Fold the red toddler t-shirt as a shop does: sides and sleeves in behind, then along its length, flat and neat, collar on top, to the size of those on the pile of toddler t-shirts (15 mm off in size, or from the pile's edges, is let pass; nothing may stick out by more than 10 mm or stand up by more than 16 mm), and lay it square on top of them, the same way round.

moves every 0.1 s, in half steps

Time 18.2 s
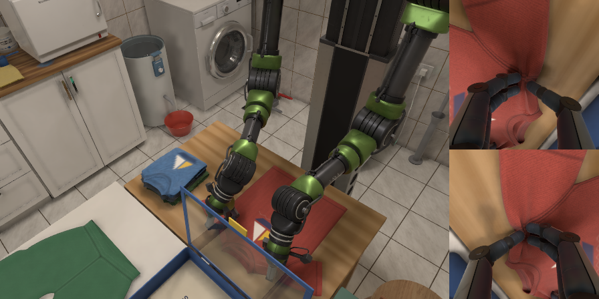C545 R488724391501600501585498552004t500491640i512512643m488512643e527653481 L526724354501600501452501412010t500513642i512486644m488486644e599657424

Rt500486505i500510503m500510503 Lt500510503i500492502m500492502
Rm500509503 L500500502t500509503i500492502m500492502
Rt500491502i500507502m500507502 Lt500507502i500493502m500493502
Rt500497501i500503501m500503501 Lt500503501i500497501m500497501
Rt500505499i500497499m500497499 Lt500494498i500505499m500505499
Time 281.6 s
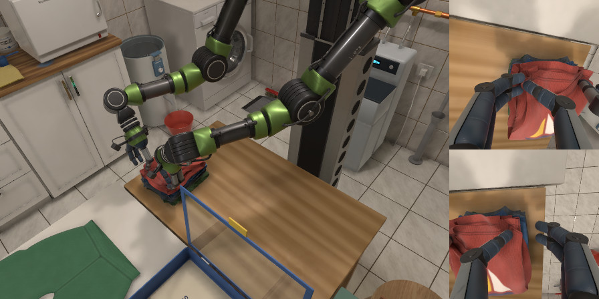C545 R418706445499599490425506566035t500473646i512526647m488526647e481647505 L446706421487599507425486565001t500509643i512491645m488491645e547639434

L510498495496500496500t500513502i500488501m500489501
L510498495t500505501i500495501m500495501
L510498495498500496500t500506500i500494500m500494500
L510498495i500496500m500496500
L508494495t500505500i500495500m500495500
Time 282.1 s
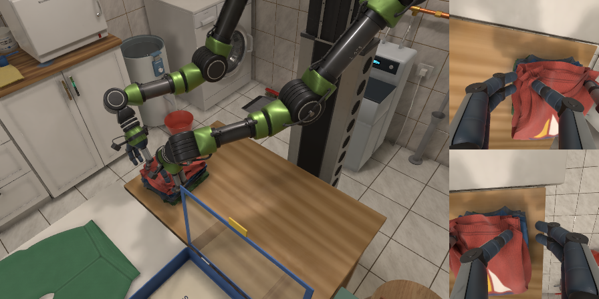C545 R418706445499599490425506566035t500473646i512526647m488526647e481647505 L447706420490599505425489565025t500522645i512480647m488480647e548640434

L508492495500502500500
L508486495500504502500t500503500i500497500m500497500
L508480495502504504500t500503500i500497500m500497500
L508478497t500502500
L510476499502500504500
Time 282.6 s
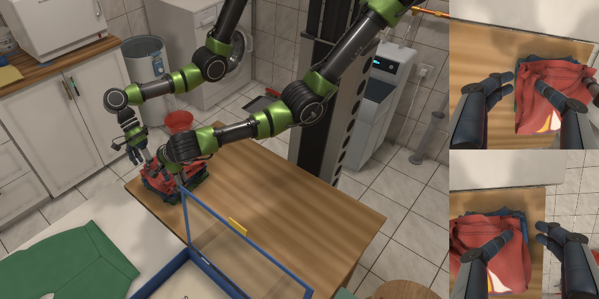C545 R418706445499599490425506566035t500473646i512526647m488526647e481647505 L448703419489599506426488566035t500527646i512475647m488475647e549640434

L510476503
L513474505500500504500i500499500m500499500
L513474507500500504500
L513476507501500506500
L511484505
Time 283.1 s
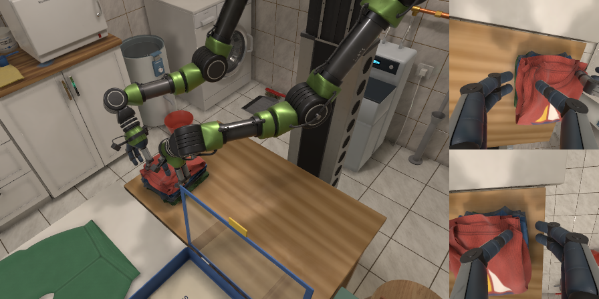C545 R419706445499599490425506566035t500473646i512526647m488526647e481647505 L450697420486599506426485566036t500527646i512474647m488474647e553643435

L508492503
hold
hold
hold
R504492500 L500498502502500502500
R504486502 L496496504
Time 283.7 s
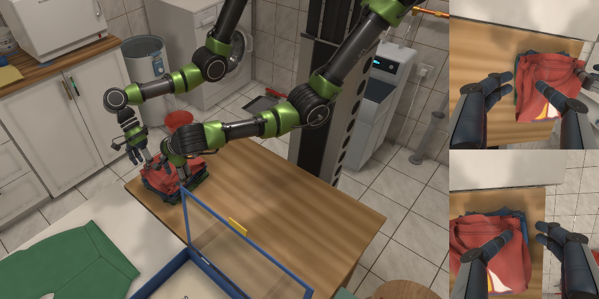C545 R419706445499599490425506566035t500473646i512526647m488526647e481647505 L451697421484599507427484566036t500527646i512474647m488474647e554644435

R504480502 L494494505504500504500
R502478502498500498500 L495494507505502506500i500501500m500501500
R502478500 L495496507505502506500
R504480500496498496500t500501500i500499500m500499500 L495496509505500506500t500499500
R506482501495498494500 L493496509507500507500
